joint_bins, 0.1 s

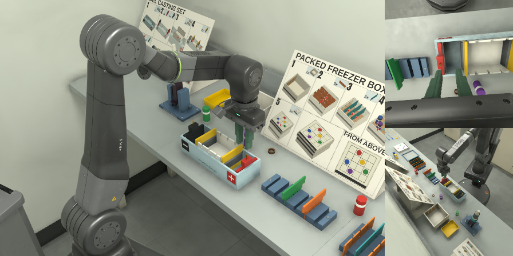R joints 16 26 86 0 68 2, 483 -191 138, 0 -1 -100, 31 95 -1, 24. Torso joints 349. Camera -369 -595 906, 66 45 -60, 52 -85 -6

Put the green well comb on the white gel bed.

139 131 122 130 130 116 55 128
